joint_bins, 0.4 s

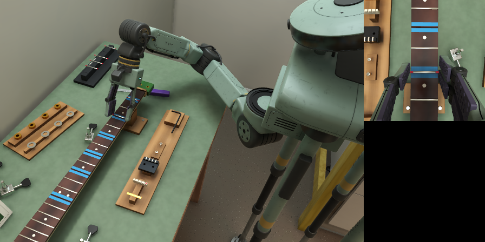R joints 47 88 -56 110 -66 97 -22, 640 134 1020, -2 48 -88, 100 5 0, 48. Torso joints 608. Base. Camera 235 775 1750, 21 -67 -71, -92 -38 9

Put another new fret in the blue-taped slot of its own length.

128 127 127 129 127 127 128 98 128 128 128 128
